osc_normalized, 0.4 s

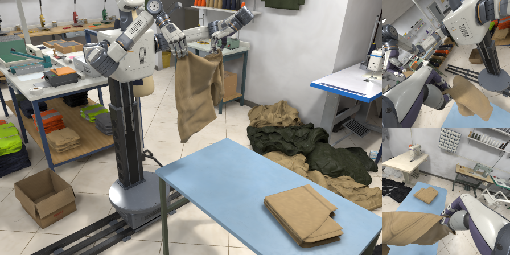R 589 -31 1394, 6 34 -94, 98 -18 0, 0, tips 17 40 126, 23 53 126, 4 48 125, -13 47 122, -28 49 110. L 529 229 1344, -8 -12 -99, 53 83 -14, 0, tips 16 -33 123, 21 -47 125, 3 -44 124, -12 -47 122, -28 -88 110. Base. Camera 1645 -886 1725, -68 57 -46, 65 76 0

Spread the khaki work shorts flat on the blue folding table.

[0.000, 0.000, 0.000, 0.000, 0.000, 0.000, 1.00, 0.000, 0.000, 0.000, 0.000, 0.000, 0.000, 0.000, 0.000, 0.000, 0.000, 0.000, 0.000, 0.000, 0.000, 0.000, 0.000, 0.000, 0.000, 0.000, 0.000, 0.000, 1.00, 0.000, 0.000, 0.000, 0.000, 0.000, 0.000, 0.000, 0.000, 0.000, 0.000, 0.000, 0.000, 0.000, 0.000, 0.000, 0.007, 0.670, 0.003]
